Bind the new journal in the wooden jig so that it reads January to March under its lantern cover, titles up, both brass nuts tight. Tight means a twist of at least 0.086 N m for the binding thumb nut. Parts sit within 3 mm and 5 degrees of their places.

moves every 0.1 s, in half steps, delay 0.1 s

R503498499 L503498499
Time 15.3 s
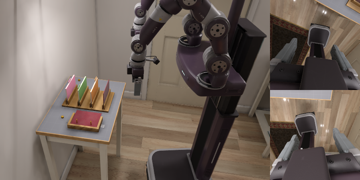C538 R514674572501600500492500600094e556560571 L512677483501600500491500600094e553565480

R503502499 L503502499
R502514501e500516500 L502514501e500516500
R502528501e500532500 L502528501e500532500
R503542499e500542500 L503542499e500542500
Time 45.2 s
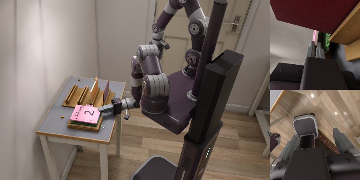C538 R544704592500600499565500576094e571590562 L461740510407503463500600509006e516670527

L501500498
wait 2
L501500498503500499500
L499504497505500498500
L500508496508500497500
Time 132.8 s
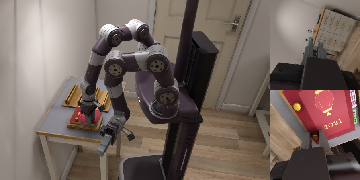C538 R452743490500600500523500597024e480624512 L475703406465508407490599512014e489631462

R502498501500386500500
R502498501502386501500
R501498503502386501500
R502498501500384500500
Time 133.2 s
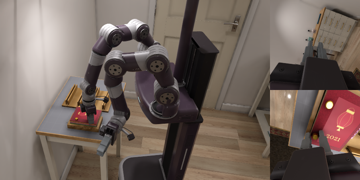C538 R452743490500600501444499583024e480624512 L475703406465508407490599512014e489631462

R502498501500384500500
R501498503500386500500
R501498503500386500500
R502498501500384500500
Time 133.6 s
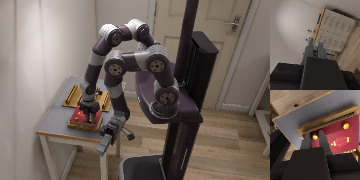C538 R452742490500600500401500514024e480624512 L475703406465508407490599512014e489631462

R502498501500384500500
R502498501500384500500
R501498503500386500500
R502498501500386500500
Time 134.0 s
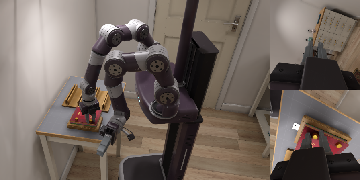C538 R452742490501600500423501436024e480624512 L475703406465508407490599512014e489631462

R502498501499386502500
R502498501499384502500
R501498503500384500500
R501498503500384500500
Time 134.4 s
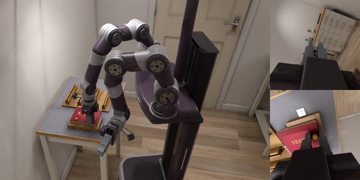C538 R452742490500600501496501400024e480624512 L476703406465508407490599512014e489631462

R500498500500394500476
R502498501500432500500
R502498501500474500500
hold
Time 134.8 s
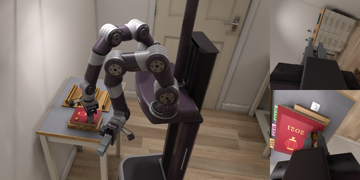C538 R452742490500600501545500411015e480624512 L475703406465508407490599512014e489631462

hold
R502498501500548500500
R502498501500594500500
R502498501499612502500
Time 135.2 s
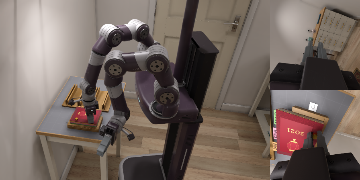C538 R452742490501600501514501401015e480624512 L475703406465508407490599512014e489631462

R502498501499614502500
R502498501500616500500
R502500501500616500500
R502498501500616500500
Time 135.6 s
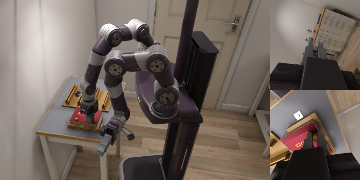C538 R452742490500600501436501423015e480624512 L476703406465508407490599512014e489631462

R502498501500614500500
R502498501500614500500
R502498501500616500500
R502498501499616502500
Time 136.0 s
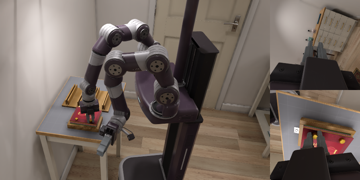C538 R452742490500600501400500495015e480624512 L475703406465508407490599512014e489631462

R500498500499616502500
R499498502500614500500
R499500502500614500500
R501500503499616502500
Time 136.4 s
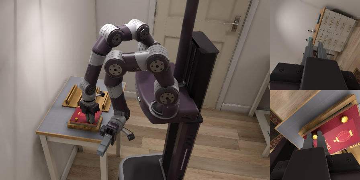C538 R452742490501600501429500570015e480624512 L476703406465508407490599512014e489631462

R500498500499616502500
R500498500499616502500
R499498502500614500500
R499498502500616500500
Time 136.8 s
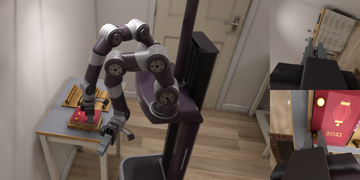C538 R453742490501600501505499600015e480624512 L476703406465508407490599512014e489631462

R499498502499614502500
R499498502499614502500
R499498502499616502500
R499498502499616502500
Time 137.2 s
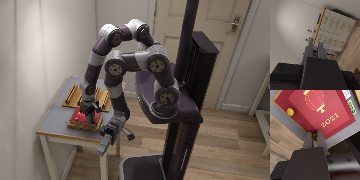C538 R453742490501600501577499564015e480625512 L476703406465508407490599512014e489631462

R501498503499616502500
R501498503499614502500
R501498503499616502500
R501500503501616503500
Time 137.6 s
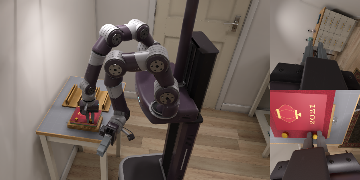C538 R452742490501600500599499486015e480624512 L475703406465508407490599512014e489631462

R501498503502608501510
R502498501500568500509
R502498501499526502500
hold
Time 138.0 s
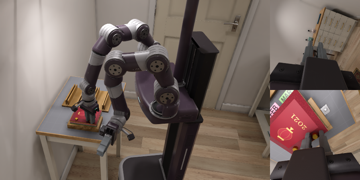C538 R452743490500600500579500439024e480624512 L475703406465508407490599512014e489631462

R502498501500492500500
R502500501500454500500
R499500502500412500500
R501498503500390500500
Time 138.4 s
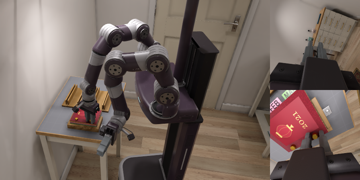C538 R452743490500600500594500466024e480625512 L475703406465508407490599512014e489631462

R502498501500384500500
R502498501500384500500
R502498501500384500500
R501498503500386500500
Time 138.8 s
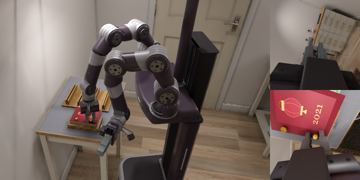C538 R452743490500600501588500547024e480624512 L476703406465508407490599512014e489631462

R501498503500384500500
R502498501500386500500
R502498501500386500500
R502500501500384500500
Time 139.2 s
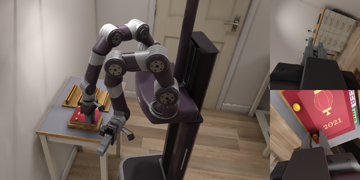C538 R452742490500600500525500597024e480624512 L475703406465508407490599512014e489631462

R501498503500384500500
R501498503500386500500
R502498501500384500500
R502500501502384501500
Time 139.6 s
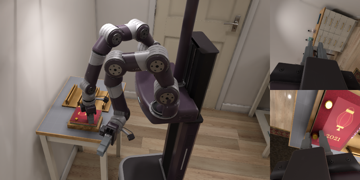C538 R452743490500600500445500583024e480624512 L475703406465508407490599512014e489631462

R502498501502384501500
R502498501500386500500
R502498501500386500500
R501498503500386500500
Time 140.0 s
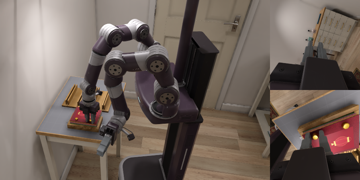C538 R452743490500600500401500515024e480624512 L476703406465508407490599512014e489631462

R501498503500386500500
R501498503500386500500
R502500501500384500500
R502500501500384500500
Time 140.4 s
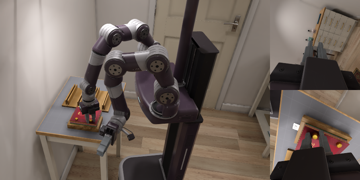C538 R452743490501600500422501437024e480624512 L475703406465508407490599512014e489631462

R502498501500386500500
R502498501499386502500
R502498501499384502500
R501498503500384500500
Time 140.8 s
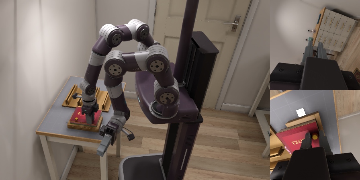C538 R452743490500600500494500400024e480624512 L475703406465508407490599512014e489631462

R501498503500394500476
R502498501500432500500
R502498501
R502498501500496500500
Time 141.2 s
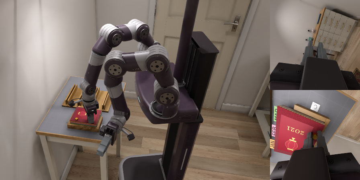C538 R452743490500600501544500410015e480624512 L475703406465508407490599512014e489631462

hold
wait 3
R502498501500546500500
R502498501500592500500
R502498501500614500500
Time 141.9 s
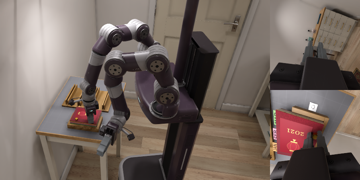C538 R452743490500600501514501401015e480624512 L475703406465508407490599512014e489631462

R502498501500614500500
R502498501500616500500
R502498501500616500500
R502498501500614500500
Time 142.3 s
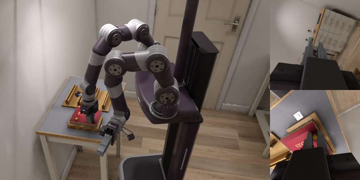C538 R452743490500600501436501423015e480624512 L475703406465508407490599512014e489631462

R502498501500614500500
R502498501500616500500
R500498500500616500500
R500498500500614500500
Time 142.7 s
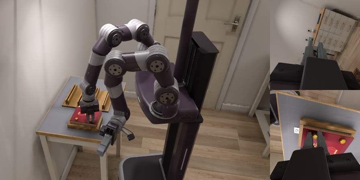C538 R452743490501600500400501496015e480625512 L476703406465508407490599512014e489631462

R502498501499614502500
R502498501499616502500
R502498501500614500500
R501498503500614500500
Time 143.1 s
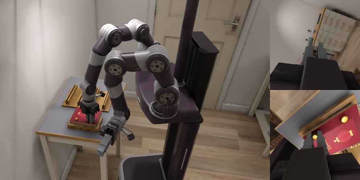C538 R452743490500600500429500571015e480624512 L475703406465508407490599512014e489631462

R501498503500616500500
R501498503500616500500
R500498500500616500500
R500498500500616500500
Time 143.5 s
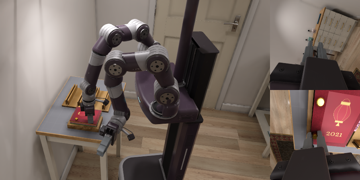C538 R453743490500600501505499600015e480625512 L476703406465508407490599512014e489631462

R499498502500614500500
R501498503499614502500
R501498503499614502500
R500498500500616500500
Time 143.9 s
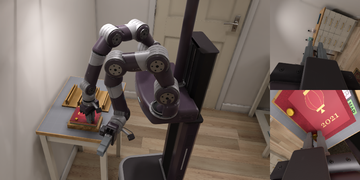C538 R452743490500600501577499564015e480625512 L475703406465508407490599512014e489631462

R500498500500616500500
R501498503499614502500
R501498503499614502500
R501498503500616500500
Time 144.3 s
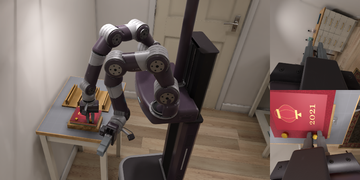C538 R452743490500600500599500486015e480625512 L475703406465508407490599512014e489631462

R501498503500608500510
R501498503500570500509
hold
hold
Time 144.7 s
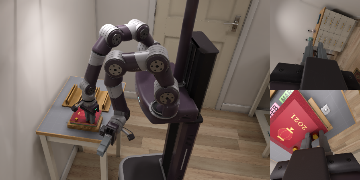C538 R452743490501600500579500439024e480625512 L475703406465508407490599512014e489631462

R502498501499492502500
R502498501499454502500
R502498501500412500500
R502500501502390501500
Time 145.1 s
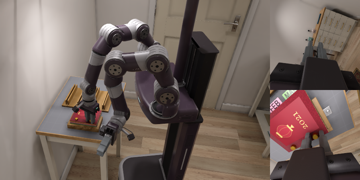C538 R452743490500600500594500467024e480624512 L476703406465508407490599512014e489631462

R502500501500384500500
R502498501500384500500
R501498503500384500500
R502498501500386500500
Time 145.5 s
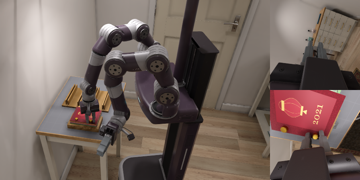C538 R452743490500600500588500548024e480624512 L475703406465508407490599512014e489631462

R502498501500386500500
R502498501500386500500
R501498503500384500500
R501498503500384500500
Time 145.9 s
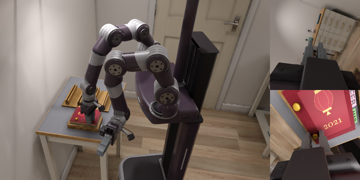C538 R452743490500600500524500597024e480624512 L476703406465508407490599512014e489631462

R502498501502384501500
R502498501502384501500
R502498501500384500500
R501498503501386498500
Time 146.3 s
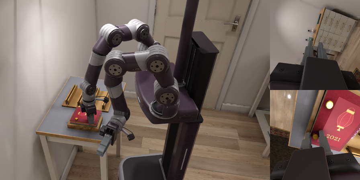C538 R452743490500600500444500583024e480624512 L476703406465508407490599512014e489631462

R501498503500386500500
R502500501500386500500
R502500501500384500500
R502498501500386500500
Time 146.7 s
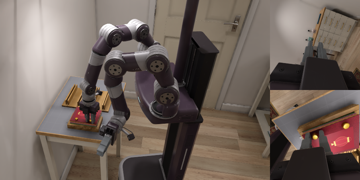C538 R452743490501600500401500515024e480625512 L475703406465508407490599512014e489631462

R501498503500386500500
R501498503500386500500
R502498501499386502500
R502498501499384502500
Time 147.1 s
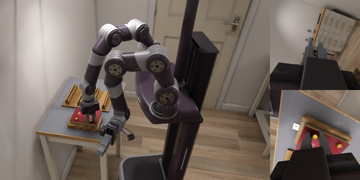C538 R452743490500600500422501437024e480624512 L475703406465508407490599512014e489631462

R502498501500384500500
R502498501500384500500
R500498500500384500500
R501498503500386500500
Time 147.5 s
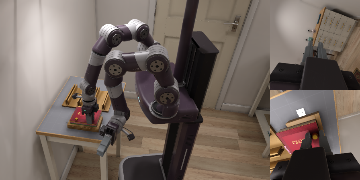C538 R452743490501600501495501400024e480624512 L475703406465508407490599512014e489631462

R501498503500392500477
R502498501499432502500
R502498501499474502500
hold
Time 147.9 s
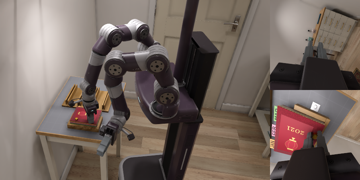C538 R452743490500600501544501410015e480624512 L475703406465508407490599512014e489631462

hold
R502498501500548500500
R502500501500592500500
R502500501500612500500
